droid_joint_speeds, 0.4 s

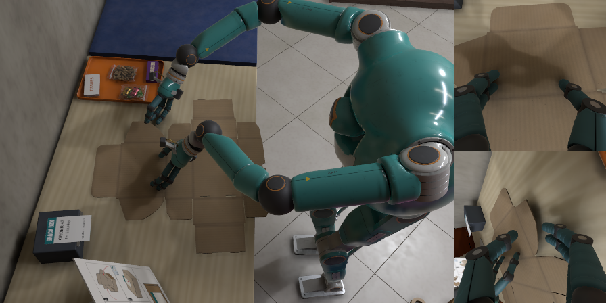R joints 82 56 -77 68 -71 30 -42, 698 -192 47, 51 49 -71, -34 -64 -69, 42, tips 0 -29 145, 12 27 147, -12 33 148. L joints 91 23 -81 67 -138 61 -18, 668 -14 21, 63 -3 -77, -10 -99 -5, 99, tips 0 56 146, 12 -57 147, -12 -62 145. Torso joints 451. Base. Camera 553 753 1171, -7 -58 -81, -100 6 4

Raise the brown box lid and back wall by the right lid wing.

[0.05, -0.27, 0.11, -0.59, 0.29, 0.56, -0.27, 0.68, 0.000, 0.000, 0.000, 0.000, 0.003, 0.001, 0.000, -0.006, 0.001, 0.00, 0.00, 0.00, 0.00, 0.00, 0.00, 0.00, 0.22, 0.000, 0.000, 0.000, 0.000, 0.000, 0.000, 0.000, 0.000, 0.000, 0.000, 0.000, 0.000, 0.000]
